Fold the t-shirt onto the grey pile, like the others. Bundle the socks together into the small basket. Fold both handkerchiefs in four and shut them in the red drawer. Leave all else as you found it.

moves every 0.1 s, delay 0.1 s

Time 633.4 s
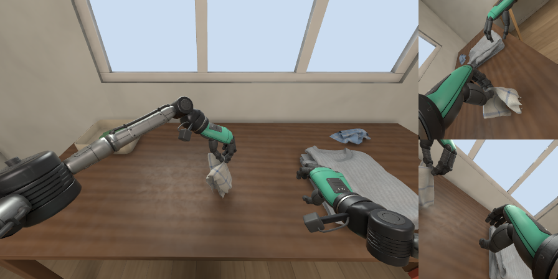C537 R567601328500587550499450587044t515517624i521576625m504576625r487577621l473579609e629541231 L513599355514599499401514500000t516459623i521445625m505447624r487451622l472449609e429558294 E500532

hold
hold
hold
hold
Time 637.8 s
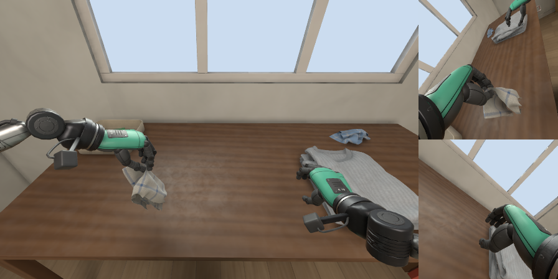C537 R567601328500587550499450587044t515517624i521576625m504576625r487577621l473579609e629541231 L458584330514599510416517448000t515459623i521445625m505447624r487451622l472449609e376545250 E500532

B499492496
B499487493
B498482490
B497477488
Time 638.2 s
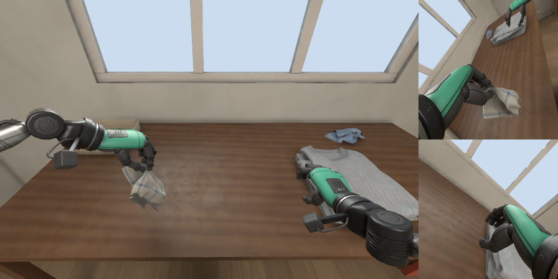C537 R568601328500587550499450587044t515517624i521576625m504576625r487577621l473579609e628541232 L458584330514599510416517448000t515459623i521445625m505447624r487451622l472449609e376545250 E500532

B497473486
B497469483
B496464480
B495460478
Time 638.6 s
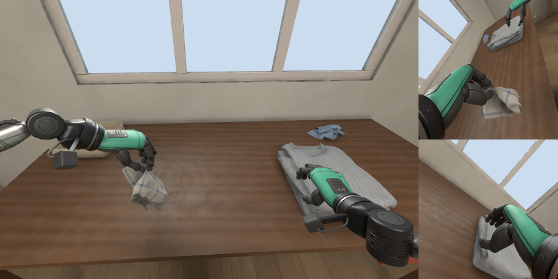C537 R568601328500587550499450587044t515517624i521576625m504576625r487577621l473579609e627541232 L458584330514599509416517448000t515459623i521445625m505447624r487451622l472449609e375545249 E500532

B495457477
B495453475
B494450473
B494448472
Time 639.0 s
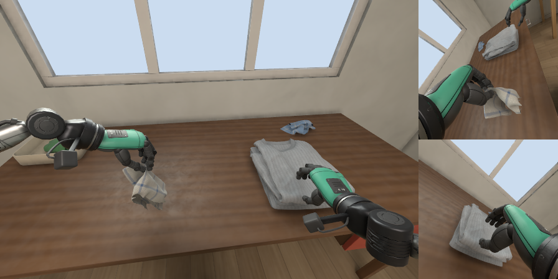C537 R568601328500587550499450587044t515517624i521576625m504576625r487577621l473579609e626541233 L458584330514599509416517448000t515459623i521445625m505447624r487451622l472449609e374545249 E500532

B494446471
B493444470
B493443469
B493442468
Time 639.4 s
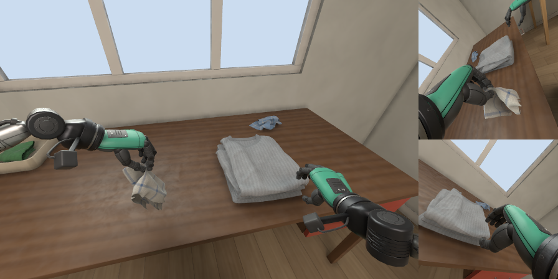C537 R567602328500587550499450587044t515517624i521576625m504576625r487577621l473579609e626541233 L458584330514599509416517448000t515459623i521445625m505447624r487451622l472449609e373545249 E500532

B493441468
B492441468
B493442469
B493443469
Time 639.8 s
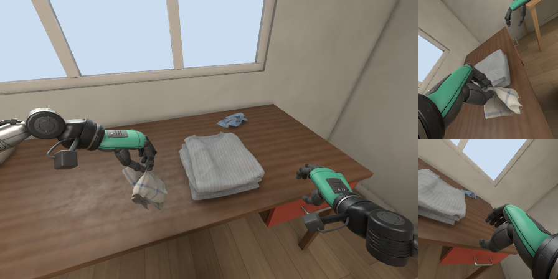C537 R567602328500587550499450587044t515517624i521576625m504576625r487577621l473579609e625541233 L457584330514599509416517448000t515459623i521445625m505447624r487451622l472449609e373545249 E500532

B493444469
B493446470
B494448472
B494450473
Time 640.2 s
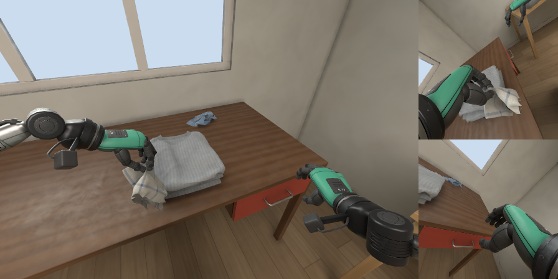C537 R567602328500587550499450587044t515517624i521576625m504576625r487577621l473579609e625541233 L457584330514599509416517448000t515459623i521445625m505447624r487451622l472449609e373545249 E500532

B495453475
B495456476
B495459478
B496463480
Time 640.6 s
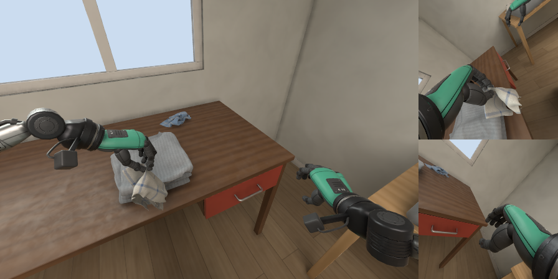C537 R567602328500587550499450587044t515517624i521576625m504576625r487577621l473579609e626541232 L457584330514599509416517448000t515459623i521445625m505447624r487451622l472449609e373545249 E500532

B497468483
B497473485
B497477487
L498500500500500499500 B498481490
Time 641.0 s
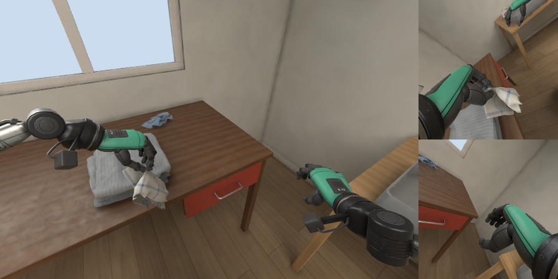C537 R567602328500587550500450587044t515517624i521576625m504576625r487577621l473579609e627541232 L457584330514599509416517448000t515459623i521445625m505447624r487451622l472449609e374545250 E500532

B499486493
B499491495
hold
hold
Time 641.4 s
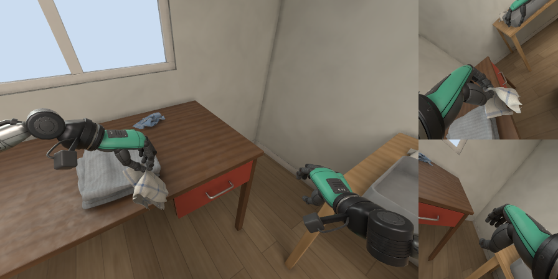C537 R567602328500587550500450587044t515517624i521576625m504576625r487577621l473579609e628541231 L457584330514599509416517448000t515459623i521445625m505447624r487451622l472449609e375545250 E500532

hold
hold
hold
hold
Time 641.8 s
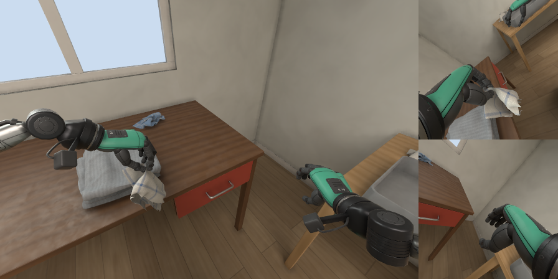C537 R567601328500587550499450587044t515517624i521576625m504576625r487577621l473579609e629541231 L458584330515598509416517448000t515459623i521445625m505447624r487451622l472449609e377546250 E500532

hold
hold
hold
hold
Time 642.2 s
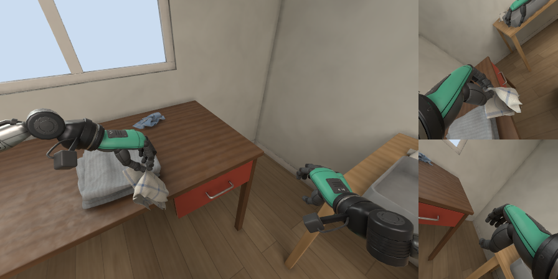C537 R567601328500587550499450587044t515517624i521576625m504576625r487577621l473579609e629541231 L458584330515598509416517448000t515459623i521445625m505447624r487451622l472449609e376546250 E500532

hold
R500502500 L500502500
R500508500e500507501 L500508500e501514501
R500517500e500514502 L500517500e501527502
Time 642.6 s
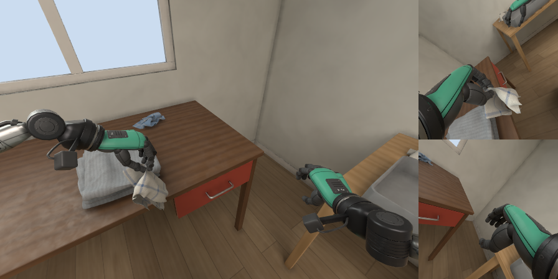C537 R567602328500587550499450587044t515517624i521576625m504576625r487577621l473579609e629541231 L457584331515598510416517448000t515459623i521445625m505447624r487451622l472449609e376545250 E500532

R500525500499500500500e500519504 L500525500499500500500e501532502
R500524501e500518504 L500523501e500527502
R500519501e500516503 L500519501e500523502
R500515499e500514502 L500516500e499521502
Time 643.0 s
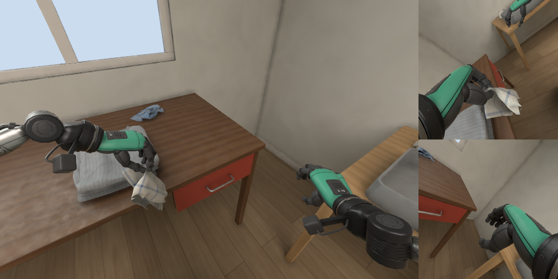C539 R567604325500587549499451587044t515517624i521576625m504576625r487577621l473579609e629539230 L458586327515599509417517448000t515459623i521445625m505447624r487451622l472449609e377549247 E500532

R500515499e500514502 L500516499e499521502
R500520500e500516504 L500519499e499524502
R501523502499500500500e500517505 L500519500e499525503
R500530502498500500500e500521507 L500521501e499527503
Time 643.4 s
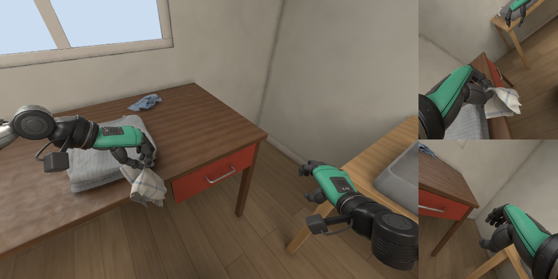C541 R567602321500587549499451587044t515517624i521576625m504576625r487577621l473579609e629536227 L458584324515599509417517448000t515459623i521445625m505447624r487451622l472449609e376548244 E500532

R499531501498500500500e500523507 L500518500e499527503
R500523501498500500500e500518504 L500512499e499525503
R500510500 Le500516502
L500499499
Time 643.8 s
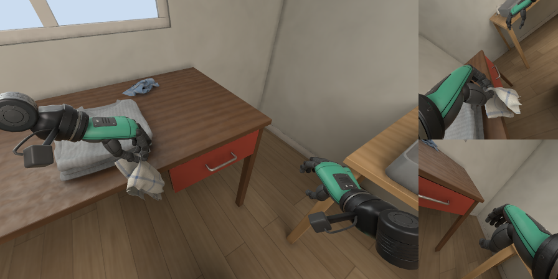C543 R567602316500589546499454589044t515517624i521576625m504576625r487577621l473579609e629533225 L457579318515599509417517447000t515459623i521445625m505447624r487451622l472449609e376548240 E500532

hold
hold
hold
hold
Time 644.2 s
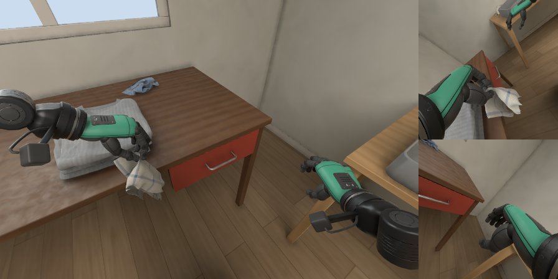C543 R567602317500589546499454589044t515517624i521576625m504576625r487577621l473579609e629534225 L457579318515598509417517448000t515459623i521445625m505447624r487451622l472449609e376550240 E500532

hold
hold
hold
E494508
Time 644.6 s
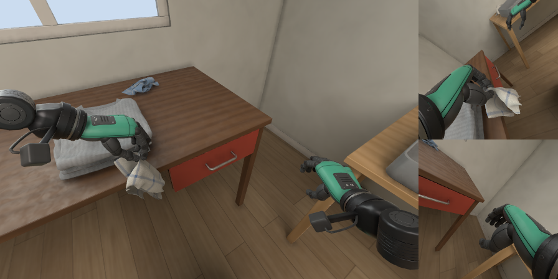C543 R567602317500589546499454589044t515517624i521576625m504576625r487577621l473579609e629534225 L458579318515599509417517447000t515459623i521445625m505447624r487451622l472449609e376550240 E500532

E480525
E468540
E467541
hold
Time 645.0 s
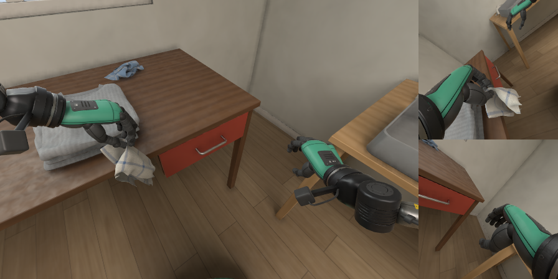C549 R559599323496589546492454589044t515517624i521576625m504576625r487577621l473579609e629531237 L450577316514599510421517441000t515459623i521445625m505447624r487451622l472449609e375547231 E495538

hold
hold
hold
hold
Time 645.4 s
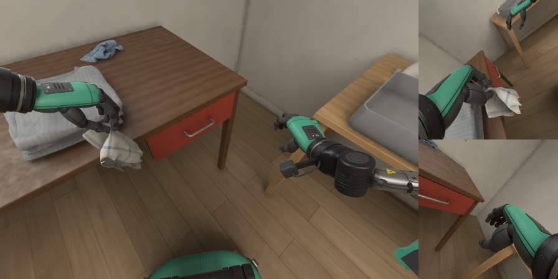C553 R554598327494589545487454588044t515517624i521576625m504576625r487577621l473579609e628530245 L445575314513599511425517436000t515459623i521445625m505447624r487451622l472449609e375546225 E492542

hold
hold
hold
L500499500
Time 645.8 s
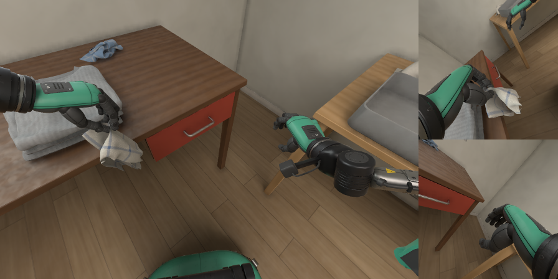C553 R554598327494589545487454588044t515517624i521576625m504576625r487577621l473579609e628530245 L445575314513599511425517436000t515459623i521445625m505447624r487451622l472449609e375546225 E492542

hold
hold
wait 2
R495504500502497501500t500503500i500498500m500498500r500498500l500498500
R490509501505495502500t500504500m500499500l500497500
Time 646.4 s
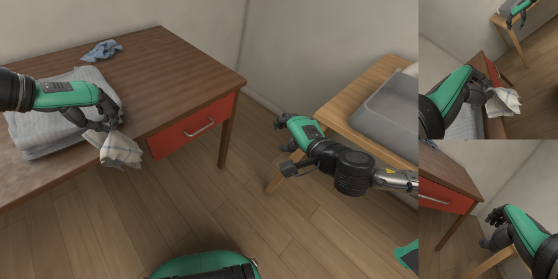C553 R554598327494589545487454588044t515517624i521576625m504576625r487577621l473579609e628530245 L445575314513599511425517436000t515459623i521445625m505447624r487451622l472449609e375546225 E492542

R484515503509492503500t500502500m500498500l500499500
R478519505511489504500t500504500i500498500r500499500l500499500
R475521506511488504500t500499500i500499500
R474520507512489504500t500499500
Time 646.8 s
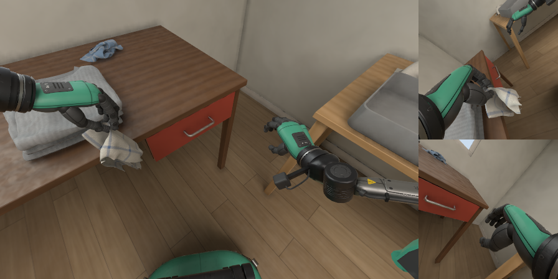C553 R547604329484583554479444580039t515520624i521574625m504574625r487575622l472577609e627537249 L445575314513599511425517436000t515459623i521445625m505447624r487451622l472449609e375546225 E492542

R474519507512489504500
R474518509512488504500
R473518510511488505500
R473518511511489505500
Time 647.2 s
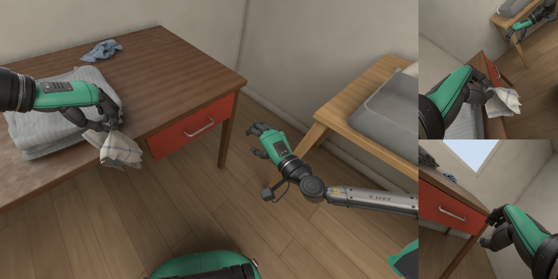C553 R535612333470571564471430565039t515519624i521574625m504574625r487575622l472577609e622551254 L445575314513599511425517436000t515459623i521445625m505447624r487451622l472449609e375546225 E492542

R472517512510491505500e480530516
R471517513509493505500
R470515516509494506500
R470515517508494506500
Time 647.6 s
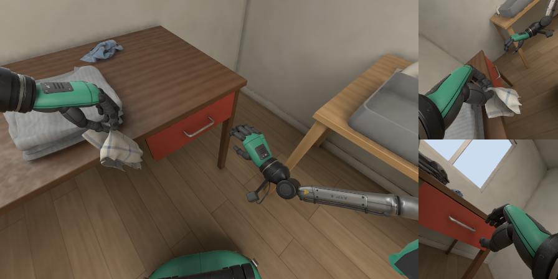C553 R522619338456558568469419549040t515519624i521574625m504574625r487575622l472577609e614565261 L445575314513599511425517436000t515459623i521445625m505447624r487451622l472449609e375546225 E492542

R469515519508494505500
R470514519508494505500
R475511516506495505500
R482508511504496503500
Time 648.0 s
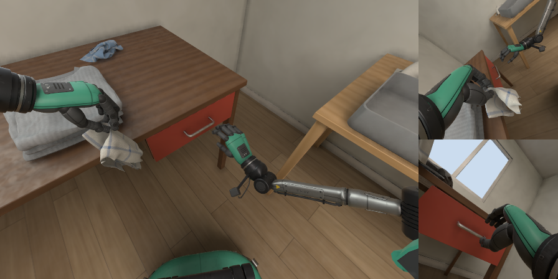C553 R508626346445545570472411536040t515519624i521574625m504574625r487575622l472577609e600577268 L445575314513599511425517436000t515459623i521445625m505447624r487451622l472449609e375546225 E492542

R490503506
R497501501501500500500
hold
hold
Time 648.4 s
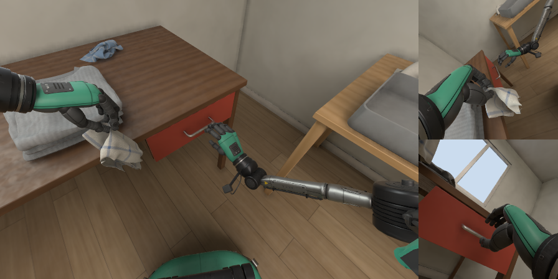C553 R503628349441541570474409531040t515519624i521574625m504574625r487575622l472577609e593580272 L445575314513599511425517436000t515459623i521445625m505447624r487451622l472449609e375546225 E492542

hold
R498501503
R496502506
R493504509
R491506511 L500500500
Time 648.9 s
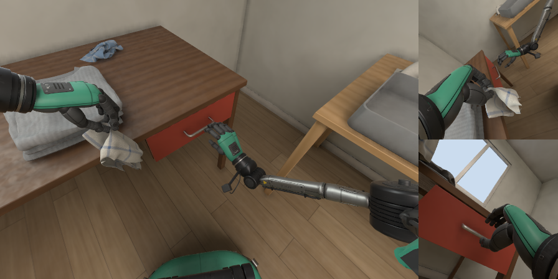C553 R502628350441541570474409531040t515519624i521574625m504574625r487575622l472577609e592580272 L445575314513599511425517436000t515459623i521445625m505447624r487451622l472449609e375546225 E492542

R490507512
R490506512
R490506512
R490506512
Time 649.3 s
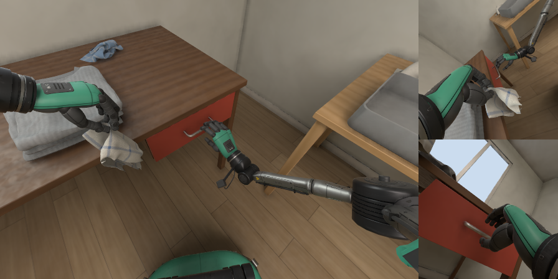C553 R498631355441540570474409531040t515519624i521574625m504574625r487575622l472577609e585582275 L445575314513599511425517436000t515459623i521445625m505447624r487451622l472449609e375546225 E492542

R490506512
R491506511
R493505509
R494503506
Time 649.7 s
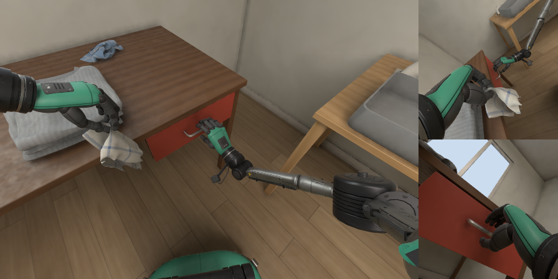C553 R494634361441540570474408531040t515519624i521574625m504574625r487575622l472577609e577584278 L445575314513599511425517436000t515459623i521445625m505447624r487451622l472449609e375546225 E492542

R497502503
hold
hold
hold
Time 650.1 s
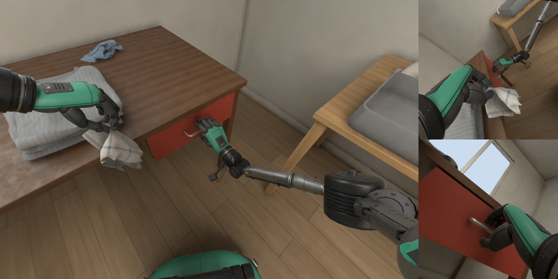C553 R492635362441541570474409531040t515519624i521574625m504574625r487575622l472577609e574584279 L445575314513599511425517436000t515459623i521445625m505447624r487451622l472449609e375546225 E492542

Rt500504500i500495500m500495500r500495500l500496500
hold
Rt500504500i500495500m500495500r500495500l500496500
Rt500504500i500495500m500495500r500495500l500495500
Ri500495500m500495500r500495500l500495500
